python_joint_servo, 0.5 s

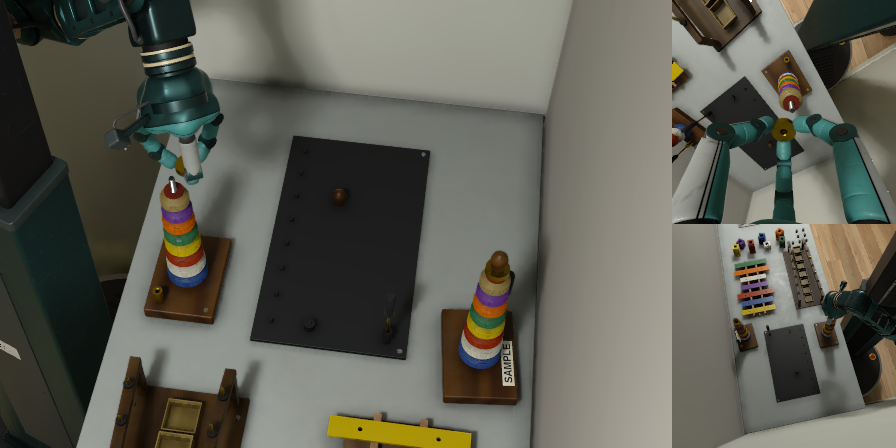R joints 95 -13 143 -23 -97 -151, 19 -233 257, 1 0 -100, 68 73 0, 24, tips 0 -22 152, 18 10 152, -16 9 152. Torso joints 831. Base. Camera -667 -820 1332, 52 28 -81, 49 -87 1
arm.servo_j([1.651, -0.222, 2.499, -0.409, -1.685, -2.640])
arm.gripper.move(0.024)
arm.move_thumb(0.000, -0.022, 0.152)
arm.move_index(0.018, 0.010, 0.152)
arm.move_middle(-0.016, 0.009, 0.152)
torso.move(0.831)
base.move(0.000, 0.000, 0.000)

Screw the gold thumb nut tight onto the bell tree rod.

arm.servo_j([1.744, -0.259, 2.532, -0.366, -1.655, -2.705])
arm.gripper.move(0.009)
arm.move_thumb(0.000, -0.016, 0.150)
arm.move_index(0.013, 0.006, 0.149)
arm.move_middle(-0.010, 0.003, 0.149)
base.move(0.000, 0.000, 0.001)
